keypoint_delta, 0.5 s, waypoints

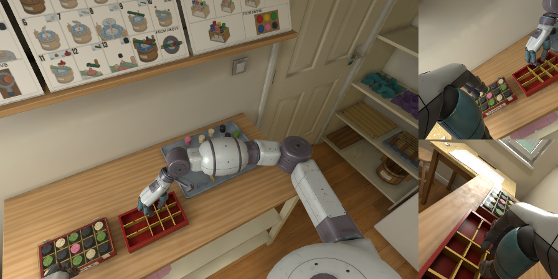R -207 930 443, -7 100 -1, -86 -7 -50, 18, tips 21 39 153, 33 77 154, 9 77 155. L -308 693 91, 1 100 1, 48 0 -88, 119, tips 21 14 152, 30 -130 154, 6 -130 154. Base. Camera 1024, 1 75 66, 100 -1 0

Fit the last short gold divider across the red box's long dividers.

R644500625507499500514502506t500500500i500499500m500500500 L501500501499499500499499500 B500500500
